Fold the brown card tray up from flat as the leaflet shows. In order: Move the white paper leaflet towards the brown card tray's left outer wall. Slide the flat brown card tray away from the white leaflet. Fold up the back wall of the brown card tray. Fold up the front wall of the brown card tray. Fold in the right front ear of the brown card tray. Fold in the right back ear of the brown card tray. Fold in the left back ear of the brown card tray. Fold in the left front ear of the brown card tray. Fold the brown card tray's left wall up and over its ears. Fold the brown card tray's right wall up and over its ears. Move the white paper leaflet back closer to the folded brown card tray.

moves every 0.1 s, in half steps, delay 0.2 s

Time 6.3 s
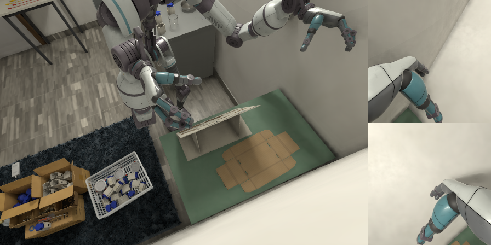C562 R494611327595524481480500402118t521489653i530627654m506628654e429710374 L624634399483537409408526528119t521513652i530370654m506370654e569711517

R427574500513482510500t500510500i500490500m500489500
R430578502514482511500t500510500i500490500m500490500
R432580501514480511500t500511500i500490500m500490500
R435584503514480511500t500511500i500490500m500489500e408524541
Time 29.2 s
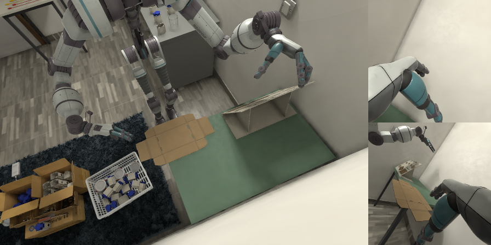C562 R385740358553584486581446479119t521487652i530628654m506630655e287703463 L568633361462537416417526549119t521513652i530370654m506370654e546711492

B483484468
B491491482
hold
hold
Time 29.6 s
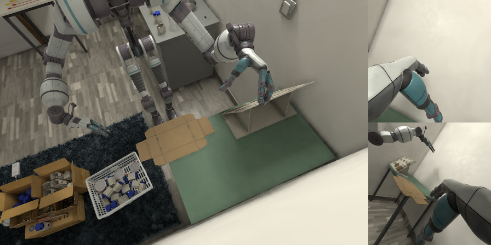C562 R356740367551584480578445469119t521487652i530628654m506630655e270703485 L537633348452538421423527559119t521513652i530370654m506370654e530711479

hold
hold
hold
hold
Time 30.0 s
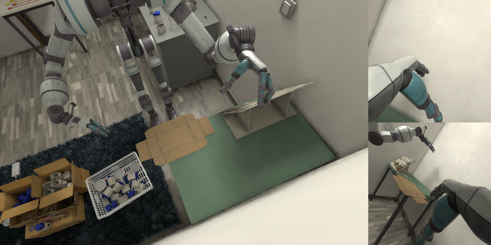C562 R356740366550584480578446469119t521487652i530628654m506630655e269703487 L539634347452537421424526559119t521513652i530370654m506370654e529711478

hold
hold
hold
hold
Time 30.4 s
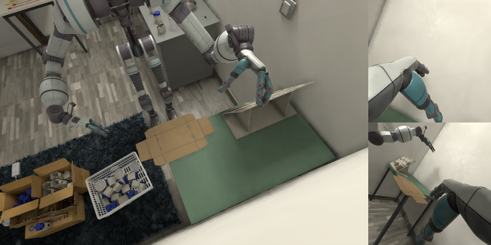C562 R356740367550584480578446469119t521487652i530628654m506630655e269703487 L538633347452537421424526559119t521513652i530370654m506370654e529711478

Lt504498501i500498499
Lt538475503i501488495m500491499
Lt568438489i504470484m500478495
Lt567406464i506463475m500460486
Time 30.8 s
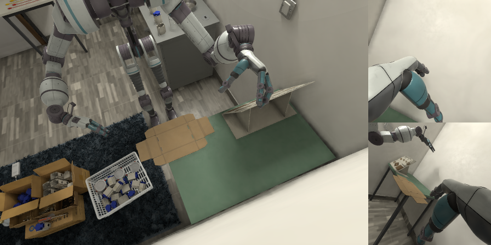C562 R356740367550584480578446469119t521487652i530628654m506630655e269703487 L538633347452537421424526559119t525512653i530369653m506369654e529711478

Lt524394444i506467472m501454475
Lt483417451i504482482m501466478
Li502491490m500483486
Lt485488495i499501502m500499498
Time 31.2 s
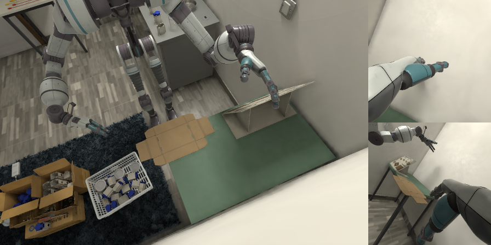C562 R356740367550584480578446469119t521487652i530628654m506630655e269703487 L538633347452537421424526559057t600401608i536328625m506320635e529711478

Lt496507507i493522520m499526518
Lt494525515i488561536m499579526
Lt481540514i491596530m501618488
Lt465551503i497592510m503599446
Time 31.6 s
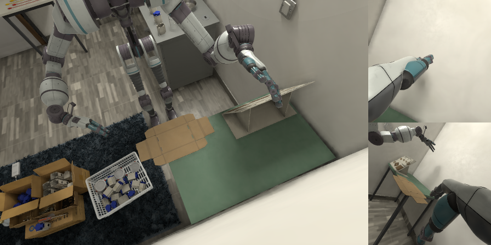C562 R356740367550584480578446469119t521487652i530628654m506630655e269703487 L538633347452537421424526559026t576380599i532338635m506330641e529711478

Lt465545492i500556497m502549443
Lt476527492i500520496
Lt487514494i500504499
Lt495502496i501506498m500500498
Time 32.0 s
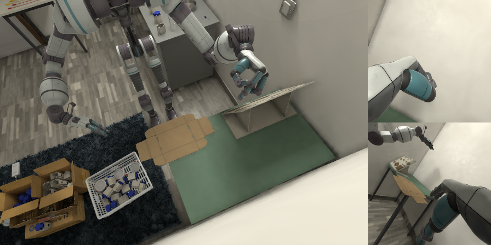C562 R356740367550584480578446469119t521487652i530628654m506630655e269703487 L538633347452537421424526559000t541438607i525437654m508445597e529711478

R512498495501500502500t500507501i500497500m500497499 L486512504499506496500t498502498i500503499
R537496486502500507500t500511501i500493500m500494499 L460540515496516486500t498501498i500502499
R557494477504500509500t500512501i500492500m500491500 L441564524492524479500i500502499
R563494477505502512500t500511500i500493499m500490500 L434572527490528478500i500501500
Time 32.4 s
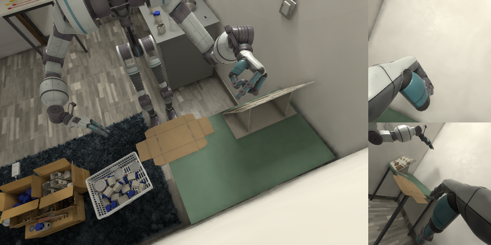C562 R358740366549585480579447469115t522491653i530624655m506628654e268702486 L536635348450538422426529561000t531445601i526439654m508446593e529711479

R565494477505502512500t500505500i500493499m500489500 L434572527490530478500
R565492477503500511500t500505500i500496500m500489500 L434574525492530477500
R565494477503500511500t500504500i500495500m500495500 L437576523492530477500
R566494480505502512500i500498500m500499500 L439576522490530478500
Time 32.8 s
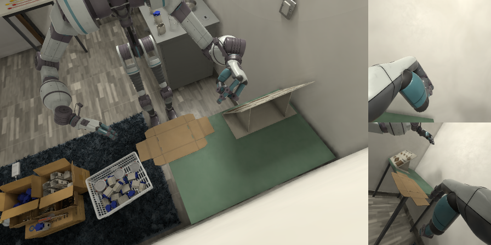C562 R371739361542589483583455466091t522503653i530614654m506615654e265699472 L521651354443543430446544571000t530446600i526440654m508446593e528716494

R568494482505502512500t500513500i500491500m500497500 L442578519490530478500e504502549
R567492484505502512500t500501500i500498500m500498500 L443580517492530479500e500502537
R567494486505502512500 L444580515492530477500e498504527
R566496488505504512500i500502500 L446580513492530477500e493506517
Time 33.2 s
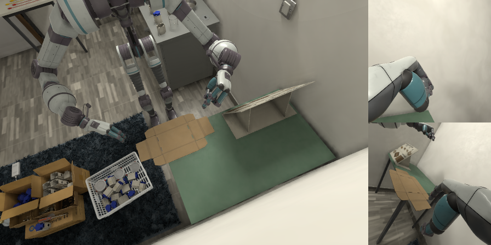C562 R385738357533593486586464464077t522512653i530608655m506610654e267699456 L508667359437549440470556577000t530446600i526440654m508446593e529717507

R562498493504508509500 L449582512492530477500
R557496496502512507500 L449580510490530476500
R552500499501516504500e557552496 L452586509492530477500
R548498499499520502500e561556512 L452586507492530477500
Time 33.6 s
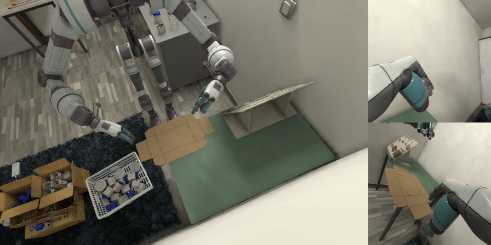C562 R398737355525596489587472459082t522507653i530609655m506609654e276705445 L496684362435557450497564577000t530446600i526440654m508446593e528719511

R545498503500522500500 L453586505492530477500
R543498502498524499500 L455586506492530477500
R543502502498524499500 L457590506492528477500
R543500504498524499500 L457590504492528477500
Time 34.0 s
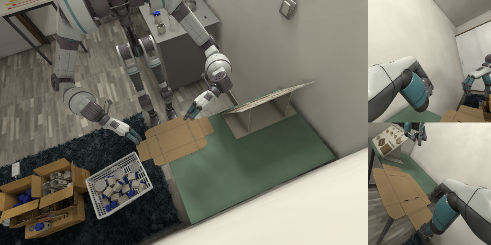C562 R408737354522597486580474446082t522507653i530609655m506609654e289716445 L486703364436565460524567570000t530446600i526440654m508446593e523722509

R542498506498524499500 L458590502492528477500
R540500507498524499500 L458592500492528477500
R539500509498522499500 L461592499494528477500
R536500511499522502500 L465592500495528476500
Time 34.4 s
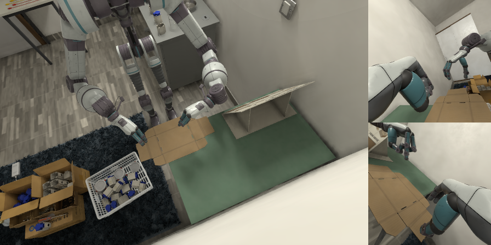C562 R417737355520596481569473433082t522507653i530609655m506609654e304727451 L477723365440573468549566558000t530446600i526440654m508446593e520724505

R536500513499524502500 L467592499493528475500
R536500513498524499500 L468594497492528477500
R528502512498520499500 L473576498495522482500
L486538498
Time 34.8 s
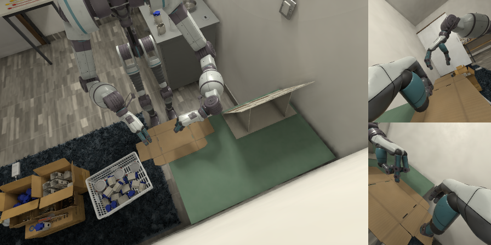C562 R424737357516596478556473422082t522507653i530609655m506609654e320735458 L469744365447581475570558542000t530446600i526440654m508446593e517725498

R503500503
L500498500501500498500
hold
L501510498
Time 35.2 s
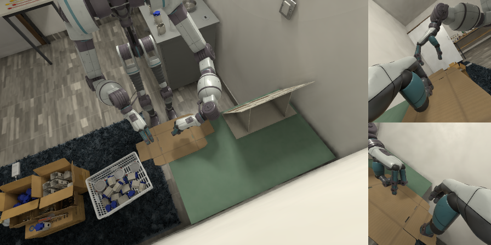C562 R427737358515596476551472419082t522507653i530609655m506609654e328738463 L467751365450584477576555535000t530446600i526440654m508446593e515725494

L500532494500502500500
L498544493500504500500
L499540496
L500526500
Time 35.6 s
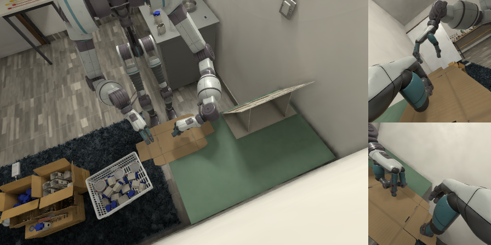C562 R427737358515596476551472419082t522507653i530609655m506609654e328738463 L467756364450584478576554534000t530446600i526440654m508446593e514725493

L499512502
L499506502
hold
Li500502499
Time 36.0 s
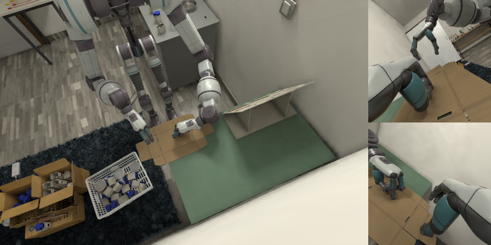C562 R427737358515596476551472419082t522507653i530609655m506609654e328738463 L467760364450584478577555534000t530446600i526439654m508446593e513726492

L498508499
L498512501i500503499
L499516502
L499518502i501504499
L492518498
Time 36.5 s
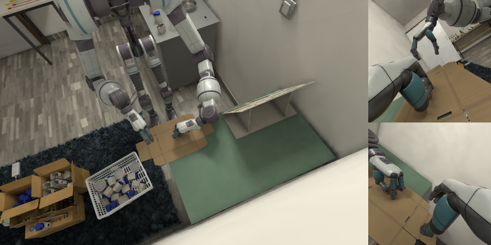C562 R427737358515596476551472419082t522507653i530609655m506609654e328738463 L467760364450584478577555534000t530446600i525438654m508446593e513726492

L481518492i501505498
L468520489i501505498
L455522483i500502499
L456524485
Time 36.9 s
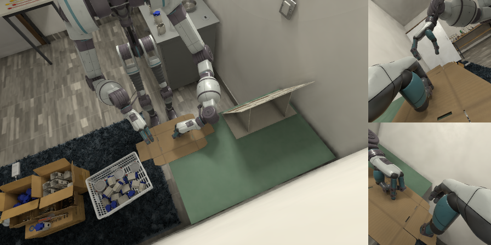C562 R427737358515596476551472419082t522507653i530609655m506609654e328738463 L466760364450583477576555534000t530446600i526441653m508446593e512726491

L477524493i499497501
L496524501
Li499496502
L496522499
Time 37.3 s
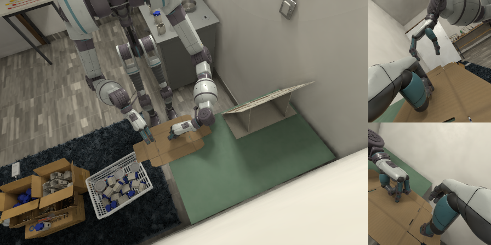C562 R427737358515596476551472419082t522507653i530609655m506609654e328738463 L461759361450584478577555534000t530446600i527445651m508446593e510727489

hold
hold
R522502454510502507500 L492522498t500499500i500498501
R544504415521502512500 L492524498i499497501
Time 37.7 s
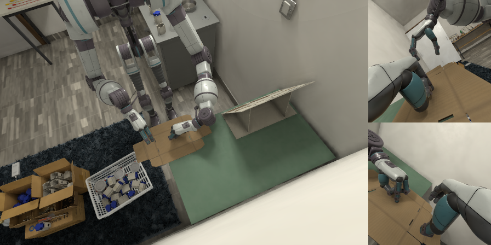C562 R427737358515596476551472419082t522507653i530609655m506609654e328738463 L461760362450584478577555534000t530446600i526443653m508446593e510727489

R555506397525502514500 L495526496i500498500
R550514406525502516500 L497526497
R544518421525502516500 L496528499i500499500
R539522432525502516500e554466399 L496530499i499498500
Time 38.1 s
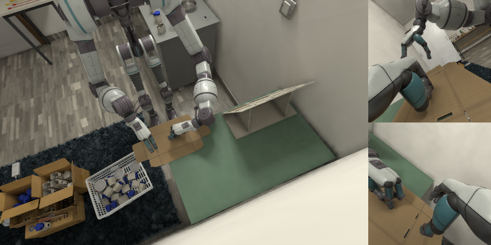C562 R434738345508599488551486415082t522507653i530609655m506609654e341737444 L461760362450584478577555534000t530446600i526440654m508446593e510727489

R532528441523502515500e532460403
R523532448523502515500e531462422
R516536465523502513500e532472447
R512542481522502511500e517474455
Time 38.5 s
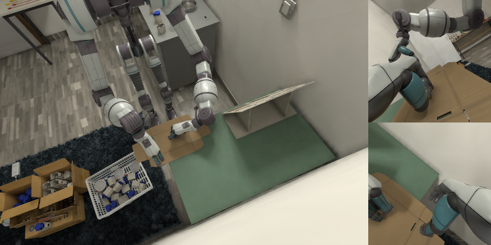C562 R441743332496600506550507414082t522507653i530609655m506609654e353730422 L461760362450584478576555534000t530446600i526439654m508446593e510727489

R508558488518500509500e499478462
R503568488514500508500e501484475
R500562492512500508500
R500542500511500505500
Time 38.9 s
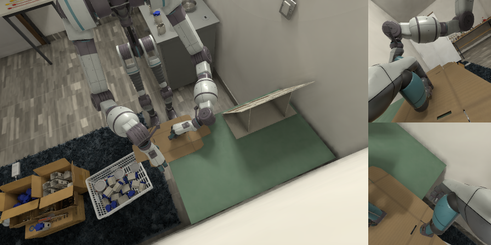C562 R444752328487597522548526416082t522507653i530609655m506609654e358724411 L461760362450583478576555533000t530446600i526439654m508446593e510727489

R496524515
R490510528
R492486527496500499500
R503466520495500496500
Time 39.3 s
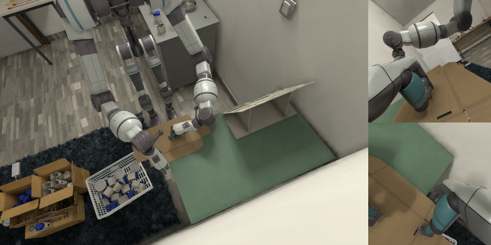C562 R443761329483594530547534419082t522507653i530609655m506609654e359723410 L461760362450583478576555533000t530446600i526439654m508446593e510727490

R517458528492500493500
R527462543488500492500i501493501
R523462557480498490500i502491501
R509468561475498486500i502490501
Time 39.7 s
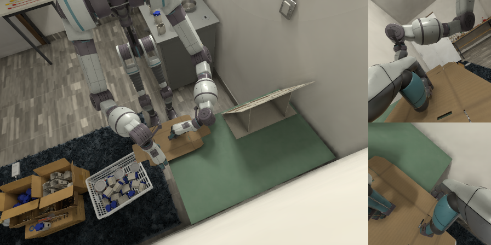C562 R443756334486596525547529417085t522507653i528615654m506609654e356726414 L461760362450583478576555533000t530446600i526440654m508446593e510727490

R492482562473498484500i502490501
R482498563472498481500
R478512562472498481500i501492500
R479520556475498484500
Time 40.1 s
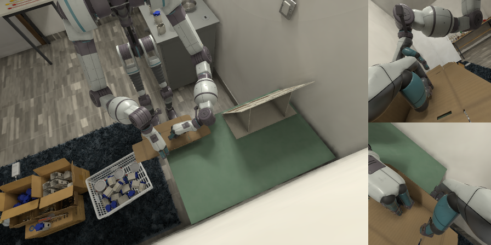C562 R445749346494600508548510413083t522507653i530611655m506610654e348731426 L461760362450583478576555533000t530446600i526439654m508446593e510727489

R488516534486498492500
R497508512495498496500
hold
hold
